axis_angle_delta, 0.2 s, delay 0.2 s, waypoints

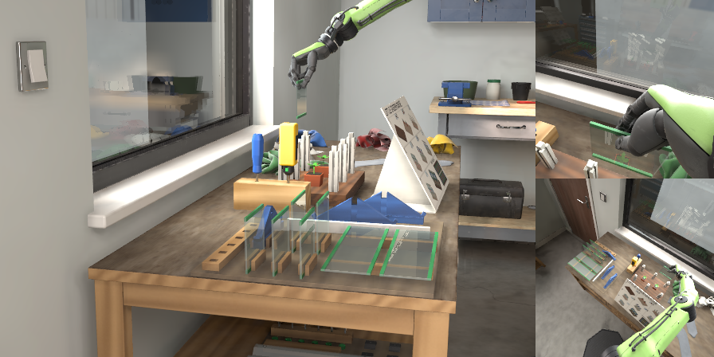R 258 -824 306, 42 10 -90, 28 -96 2, 0, tips 15 40 125, 24 55 125, 6 55 126, -10 39 61. Base. Camera 2153 253 451, -83 -52 -19, -53 85 0

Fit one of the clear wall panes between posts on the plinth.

position: 0.0 0.1 -1.8; rotation: 0.95 -0.15 0.27 0.5; thumb: 0.1 1.2 -0.4; index: -0.1 -0.5 -0.2; middle: 0.0 -0.4 -0.2; ring: 0.0 0.1 -0.1
base: 0.0 0.0 0.0
